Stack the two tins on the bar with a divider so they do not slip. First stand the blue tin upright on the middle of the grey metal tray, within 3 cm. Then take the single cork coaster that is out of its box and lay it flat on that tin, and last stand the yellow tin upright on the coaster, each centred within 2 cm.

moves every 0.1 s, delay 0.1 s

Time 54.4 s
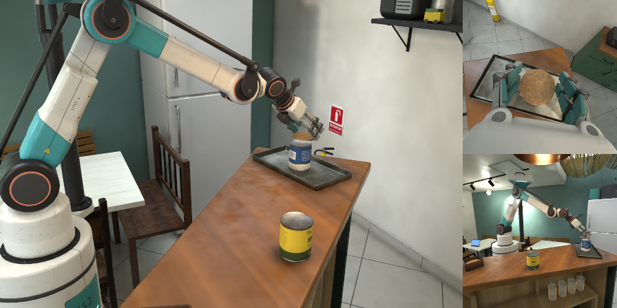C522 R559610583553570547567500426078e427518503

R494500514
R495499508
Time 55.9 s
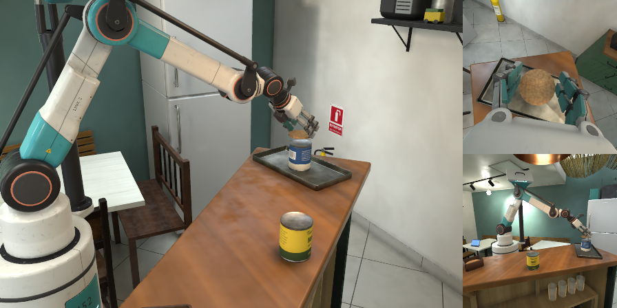C522 R557611589551571549569500427078e428519506

R499511500
R499509500
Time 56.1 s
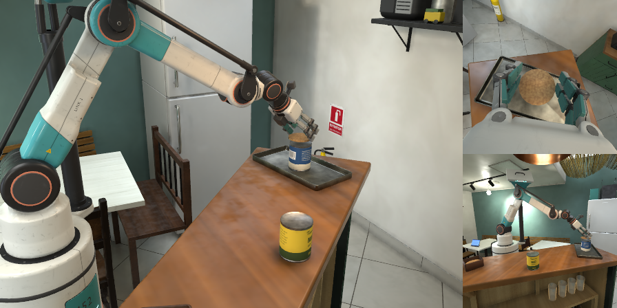C522 R557614589552570549569500427078e429519506

R498506499
R498504498
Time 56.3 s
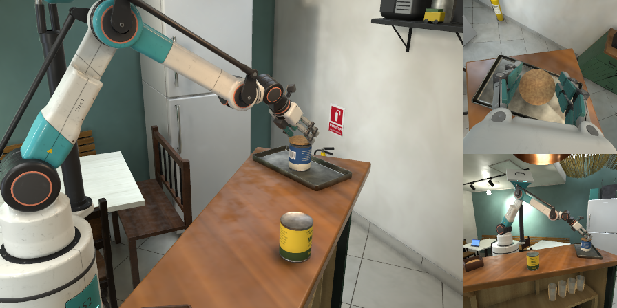C522 R557617589551571549569500427078e430520507

hold
R498499499
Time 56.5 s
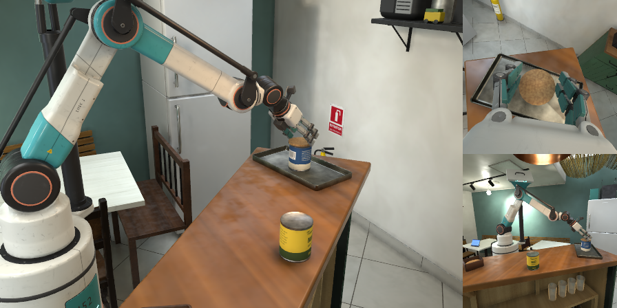C522 R557618589551571549569500427078e430521507

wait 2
R498498500500500500530
hold
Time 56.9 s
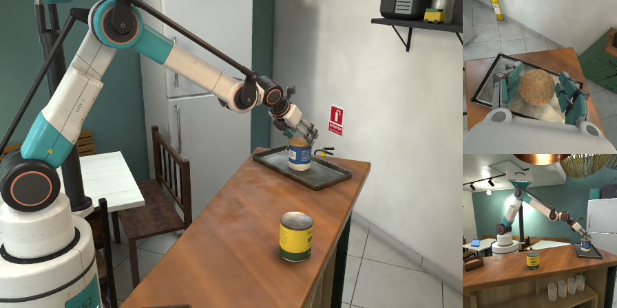C522 R557618589551571549569500427078e430521507

hold
hold
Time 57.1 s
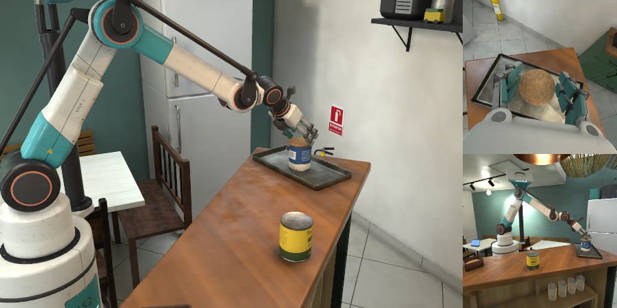C522 R557618589551571549569500427081e430521507

hold
hold
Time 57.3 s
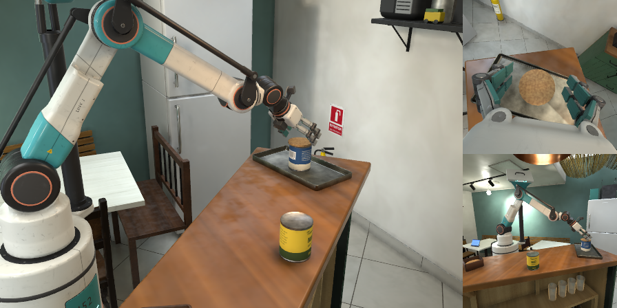C522 R557618589551571549569500427108e430521507

hold
hold
R497494490500501500504
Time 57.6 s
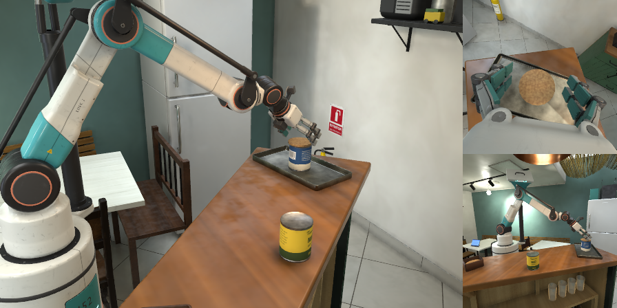C522 R557618589551571549569500427108e430521507

R496490480500502500508
R495486467500504499500
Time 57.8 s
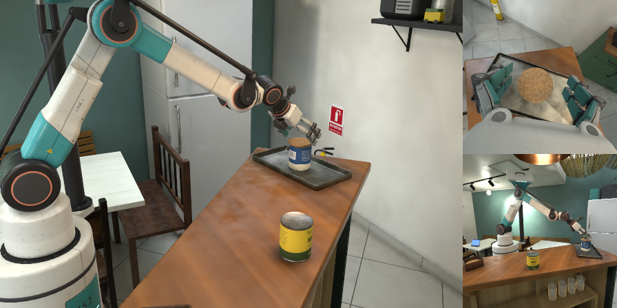C522 R557617586552571548568500427108e429520506

R494485459500505499511
R495486453501505500500
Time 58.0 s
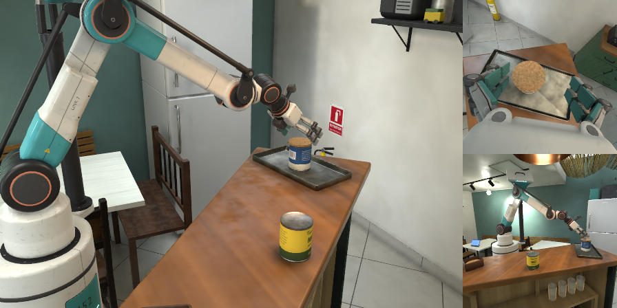C522 R556614578554570546565500424118e427517503

R497489449501506500500
R498492447500507500500
